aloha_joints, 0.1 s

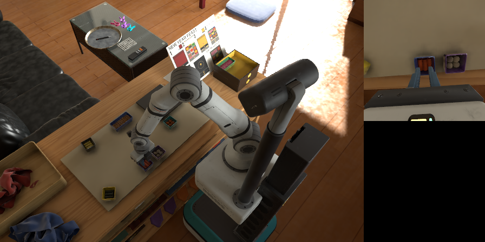R joints -44 34 121 -1 24 42, 382 307 70, 1 0 -100, 4 -100 0, 21. Torso joints 494. Base. Camera -212 643 1308, 42 -41 -81, -70 -71 0
[-0.766, 0.594, 2.120, -0.015, 0.420, 0.737, 0.19, 0.494, 0.000, 0.000, 0.000]

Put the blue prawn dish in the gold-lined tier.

[-0.762, 0.600, 2.119, -0.005, 0.414, 0.724, 0.19, 0.494, 0.000, 0.000, 0.000]
